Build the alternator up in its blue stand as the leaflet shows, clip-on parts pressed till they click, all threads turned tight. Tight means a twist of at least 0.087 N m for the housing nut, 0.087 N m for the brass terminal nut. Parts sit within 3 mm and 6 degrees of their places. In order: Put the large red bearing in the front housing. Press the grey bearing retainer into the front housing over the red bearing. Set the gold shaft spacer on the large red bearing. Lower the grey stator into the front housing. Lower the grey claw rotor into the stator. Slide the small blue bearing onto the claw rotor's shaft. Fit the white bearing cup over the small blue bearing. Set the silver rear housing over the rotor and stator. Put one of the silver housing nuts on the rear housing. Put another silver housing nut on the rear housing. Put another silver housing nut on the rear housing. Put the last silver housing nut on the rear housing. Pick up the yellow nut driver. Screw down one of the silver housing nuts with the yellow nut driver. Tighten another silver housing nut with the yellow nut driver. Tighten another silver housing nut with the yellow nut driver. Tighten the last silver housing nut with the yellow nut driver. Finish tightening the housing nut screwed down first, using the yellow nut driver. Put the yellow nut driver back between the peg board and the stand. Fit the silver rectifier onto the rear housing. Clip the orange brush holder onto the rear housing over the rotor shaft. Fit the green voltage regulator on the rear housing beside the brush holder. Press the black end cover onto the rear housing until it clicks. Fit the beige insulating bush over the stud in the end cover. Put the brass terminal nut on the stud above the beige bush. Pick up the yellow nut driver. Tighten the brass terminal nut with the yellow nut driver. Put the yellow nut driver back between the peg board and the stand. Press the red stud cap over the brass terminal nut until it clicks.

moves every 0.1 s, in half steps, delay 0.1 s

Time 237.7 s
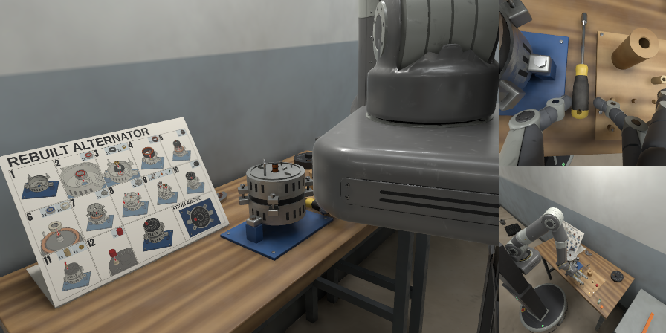C519 R547600473474589537568490572038t500468676i530625657m500530678r470625657e565439445

R506504506e505504503
R501508502e500508506
R497508499e496508508
R497506497e496506506
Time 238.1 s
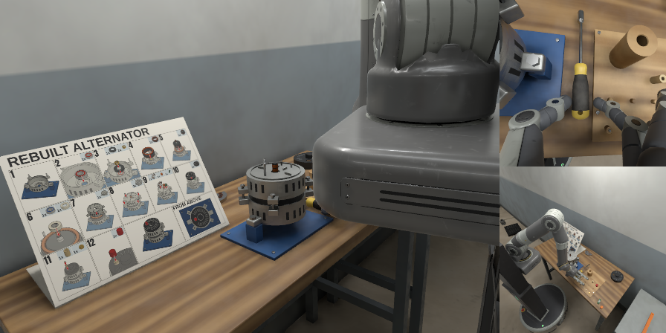C519 R548601474474589537568490572039t500468676i530625657m500530678r470625657e565440446

Re497504503
hold
hold
Rm500500501
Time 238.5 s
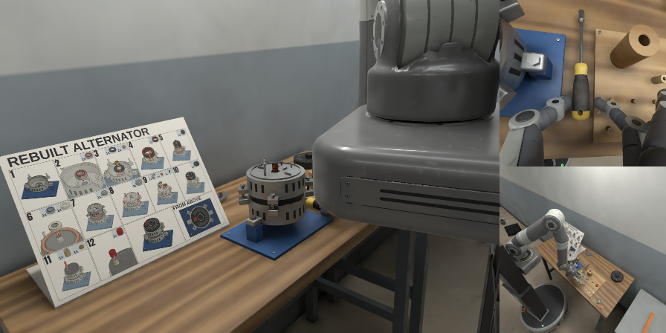C519 R548601473475589537568489572039t500468676i530625657m500530678r470625657e565440447

Rt500504500m500497500
Rt500510500m500490500
Rt500508498i500497502m500488497r500498502
R499504498t500518494i500493506m500470489r500493506
Rt500528487i500493506m500456477
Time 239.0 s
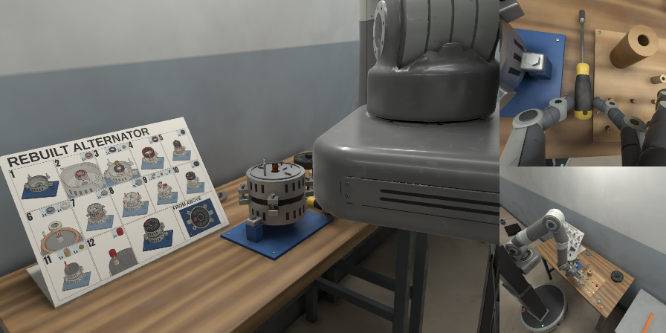C519 R548601473475589537568489572030t500474676i530624657m500527678r470624657e564440446

Rt500531486i500492506m500453475r500492506
Rt500531486i500492506r500492506
Ri500492506r500492506
Ri500492505r500492505
